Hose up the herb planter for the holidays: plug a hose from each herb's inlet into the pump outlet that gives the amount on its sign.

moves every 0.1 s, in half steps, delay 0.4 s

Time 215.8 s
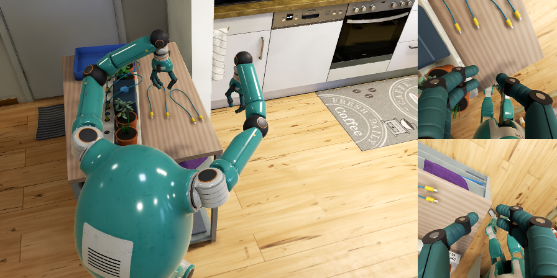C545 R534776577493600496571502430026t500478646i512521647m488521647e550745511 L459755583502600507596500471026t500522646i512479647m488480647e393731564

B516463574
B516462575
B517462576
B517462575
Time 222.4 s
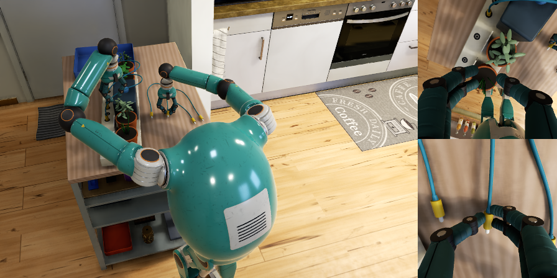C545 R456820618496600497597505522005t500490644i512511646m488512647e530768597 L410755565496600505580500560026t500522646i512479647m488480647e387731500

R531494491516488508500
R509498496505494503500
R500500500
hold
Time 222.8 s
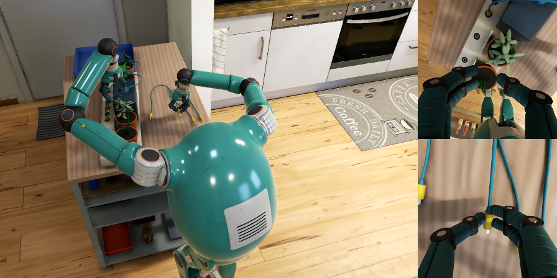C545 R470816616480596519590511541005t500489644i512511646m488512647e556769601 L410755565496600505580500560026t500522646i512479647m488480647e387731500

hold
R497500498 B500500499
R490500496 B500499497
R485500498501498498500 B499499495
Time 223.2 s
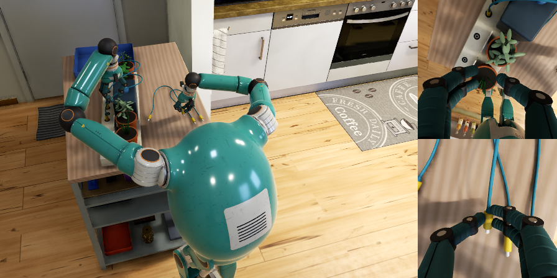C545 R474815615475594524588511547005t500489644i512511646m488512647e563769601 L410755565496600505580500560026t500522646i512479647m488480647e387731500

R482500496500496500500 B499498492
R475500491500496500500 B499497490
R469500490500494500500 B499496488
R463500491500494500500 B498496486
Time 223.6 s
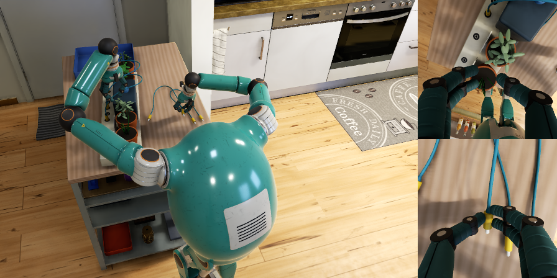C545 R474815615476594524588510547005t500489644i512511646m488512647e563769601 L411755566496600505580500560026t500522646i512479647m488480647e387731501

R460500489500494500500 B498495483
R455500486500492500500 B498494481
R450500486500492500500e455496500 B498494480
R447500486500492500500 B498494479
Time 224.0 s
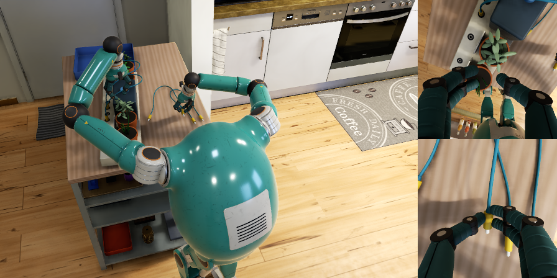C545 R474815615476594524587510547005t500489644i512511646m488512647e562770600 L415755569496600506582500557026t500522646i512479647m488480647e389731505

R444500484500492500500 B497494478
R442500483501490503500 B497493477
R442500483501490503500 B497493476
R442500483500492500500 B498493476
